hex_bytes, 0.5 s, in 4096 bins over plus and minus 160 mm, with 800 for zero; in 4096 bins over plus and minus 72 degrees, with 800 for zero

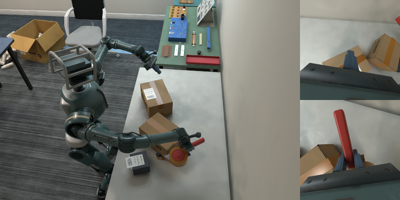R 189 1295 797, 30 94 19, 40 6 -91, 22. L 22 1160 1344, 65 71 -28, -39 0 -92, 0. Base. Camera 1496, -3 73 68, 100 4 0

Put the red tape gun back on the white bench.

61E87FE427737658E3FFB800800800800800800FFF800800800
